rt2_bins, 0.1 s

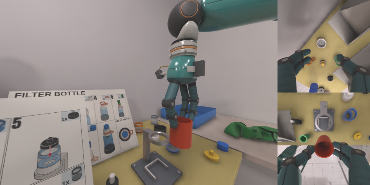R 408 -146 203, 0 0 -100, 52 -85 -1, 44, tips 0 -31 145, 12 30 146, -12 30 146. L 493 448 187, 0 0 -100, -37 -93 0, 69, tips 0 44 146, 12 -42 147, -12 -42 147. Base. Camera 197 -12 282, 99 -13 -7, -13 -99 0

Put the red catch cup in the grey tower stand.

0 128 128 128 128 128 128 196 128 128 128 128 128 128 128 128 128 128 131 111 128 129 122 114 128 128 128 128 128 128 128 128 128 128 128 128
